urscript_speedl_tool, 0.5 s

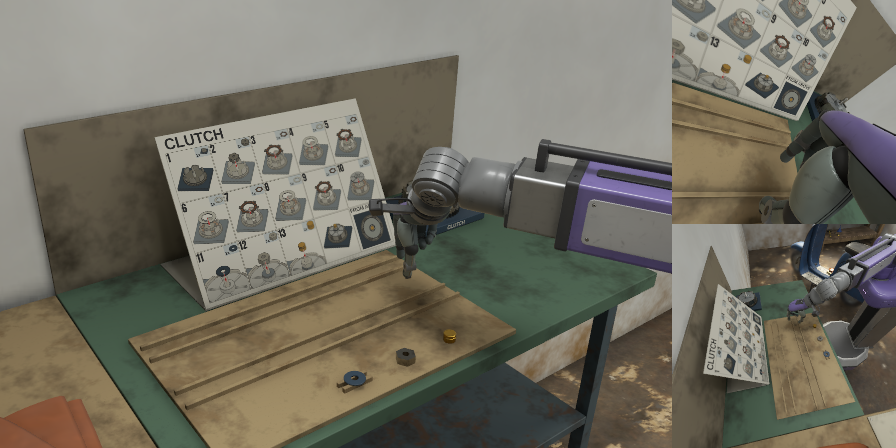R 117 563 1019, -2 100 4, -10 -4 99, 24, tips 15 17 122, 15 76 123, 6 36 86, -9 31 78, -19 32 71. Base. Camera 656, 0 44 90, 100 -1 0

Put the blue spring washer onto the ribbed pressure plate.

speedl(in_tool([0.109, -0.206, 0.024, 0.03, -0.02, 0.01]), a=5)
rq_move(190)
set_thumb([0.000, 0.000, 0.000])
set_index([0.000, 0.000, 0.000])
set_middle([0.000, 0.000, 0.000])
set_ring([0.000, 0.000, 0.000])
set_little([0.000, 0.000, 0.000])
set_base([0.000, 0.000, 0.000])
